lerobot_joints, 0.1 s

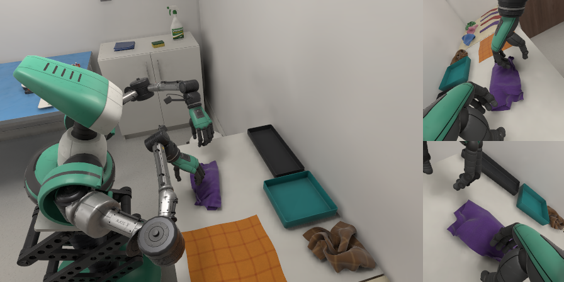R joints 110 47 -78 137 69 -99 91, 434 -79 67, -14 3 -99, 99 -8 -14, 48, tips 15 16 124, 21 78 125, 4 78 125, -13 79 122, -28 81 110. L joints 103 51 -67 109 105 -75 -16, 510 85 105, -8 1 -100, -27 96 3, 40, tips 15 -19 124, 21 -74 125, 4 -74 125, -13 -75 122, -28 -77 110. Torso joints 87. Base. Camera 391 -791 802, 15 77 -63, 97 -24 -5
{"right_j1.pos": 110.3, "right_j2.pos": 47.1, "right_j3.pos": -77.7, "right_j4.pos": 137.3, "right_j5.pos": 69.0, "right_j6.pos": -99.0, "right_j7.pos": 91.1, "right_grip.pos": 50, "right_thumb_x.pos": 14.8, "right_thumb_y.pos": 15.6, "right_thumb_z.pos": 124.4, "right_index_x.pos": 21.2, "right_index_y.pos": 78.1, "right_index_z.pos": 125.2, "right_middle_x.pos": 3.6, "right_middle_y.pos": 78.3, "right_middle_z.pos": 125.0, "right_ring_x.pos": -12.6, "right_ring_y.pos": 78.7, "right_ring_z.pos": 121.8, "right_little_x.pos": -27.7, "right_little_y.pos": 80.8, "right_little_z.pos": 109.5, "left_j1.pos": 103.2, "left_j2.pos": 51.1, "left_j3.pos": -67.0, "left_j4.pos": 108.6, "left_j5.pos": 104.7, "left_j6.pos": -75.1, "left_j7.pos": -16.0, "left_grip.pos": 41, "left_thumb_x.pos": 14.9, "left_thumb_y.pos": -19.5, "left_thumb_z.pos": 124.3, "left_index_x.pos": 21.1, "left_index_y.pos": -73.8, "left_index_z.pos": 125.5, "left_middle_x.pos": 4.1, "left_middle_y.pos": -74.4, "left_middle_z.pos": 125.5, "left_ring_x.pos": -12.6, "left_ring_y.pos": -74.7, "left_ring_z.pos": 121.7, "left_little_x.pos": -27.7, "left_little_y.pos": -77.2, "left_little_z.pos": 109.6, "t1.pos": 86.9, "forward.pos": 0.0, "left.pos": 0.0, "turn_left.pos": 0.0}

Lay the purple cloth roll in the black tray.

{"right_j1.pos": 110.3, "right_j2.pos": 52.5, "right_j3.pos": -75.5, "right_j4.pos": 137.7, "right_j5.pos": 69.0, "right_j6.pos": -95.5, "right_j7.pos": 85.5, "right_grip.pos": 50, "right_thumb_x.pos": 14.9, "right_thumb_y.pos": 15.4, "right_thumb_z.pos": 124.4, "right_index_x.pos": 21.2, "right_index_y.pos": 78.1, "right_index_z.pos": 125.2, "right_middle_x.pos": 3.6, "right_middle_y.pos": 78.4, "right_middle_z.pos": 124.9, "right_ring_x.pos": -12.6, "right_ring_y.pos": 78.8, "right_ring_z.pos": 121.8, "right_little_x.pos": -27.8, "right_little_y.pos": 81.0, "right_little_z.pos": 109.5, "left_j1.pos": 103.2, "left_j2.pos": 51.1, "left_j3.pos": -67.0, "left_j4.pos": 108.6, "left_j5.pos": 104.7, "left_j6.pos": -75.2, "left_j7.pos": -16.0, "left_grip.pos": 42, "left_thumb_x.pos": 15.0, "left_thumb_y.pos": -19.2, "left_thumb_z.pos": 124.3, "left_index_x.pos": 21.0, "left_index_y.pos": -73.9, "left_index_z.pos": 125.5, "left_middle_x.pos": 4.1, "left_middle_y.pos": -74.5, "left_middle_z.pos": 125.4, "left_ring_x.pos": -12.6, "left_ring_y.pos": -74.8, "left_ring_z.pos": 121.7, "left_little_x.pos": -27.7, "left_little_y.pos": -77.4, "left_little_z.pos": 109.6, "t1.pos": 86.9, "forward.pos": 0.0, "left.pos": 0.0, "turn_left.pos": 0.0}
